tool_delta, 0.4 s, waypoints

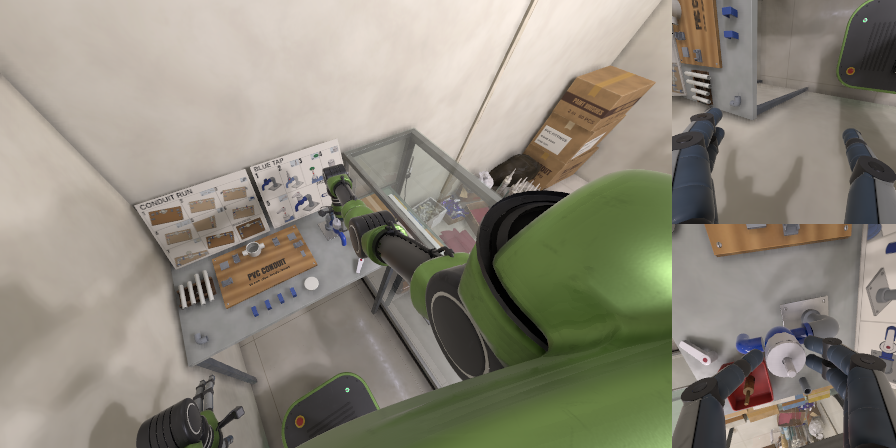R 8 844 630, -7 98 16, -40 -17 90, 45, tips 0 -32 145, 12 30 146, -12 30 147. L -295 788 3, -21 90 38, 43 43 -79, 126, tips 0 75 145, 12 -74 147, -12 -74 147. Camera 983, 0 80 59, 100 0 0

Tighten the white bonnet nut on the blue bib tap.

R500501500500521380501t500500500i500500500m500500500 L500500500
